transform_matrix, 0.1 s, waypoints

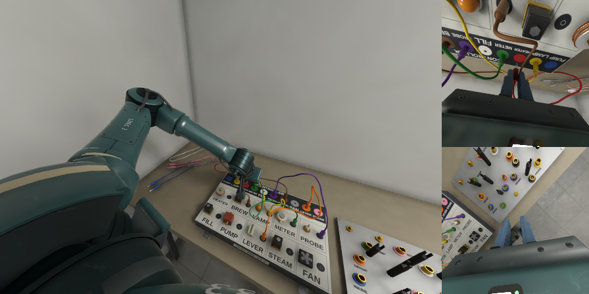R 350 -229 187, 24 -10 -97, -40 -92 -1, 22. L 496 249 90, 54 13 -83, -22 98 1, 11. Base. Head 40 34. Camera 97 57 536, 63 53 -56, 64 -76 0
right matrix: 0.885 -0.399 0.240 0.350 -0.387 -0.917 -0.099 -0.229 0.259 -0.005 -0.966 0.187; gripper: 0.022
left matrix: -0.814 -0.217 0.538 0.496 -0.175 0.976 0.128 0.249 -0.553 0.010 -0.833 0.090; gripper: 0.011
base: 0.000 0.000 0.000
head: 0.700 0.600

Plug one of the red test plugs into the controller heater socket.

right matrix: 0.885 -0.399 0.240 0.351 -0.387 -0.917 -0.099 -0.229 0.259 -0.005 -0.966 0.186
left matrix: -0.813 -0.225 0.537 0.495 -0.190 0.974 0.120 0.254 -0.550 -0.004 -0.835 0.084; gripper: 0.000
base: 0.000 0.000 0.001
head: 0.697 0.600
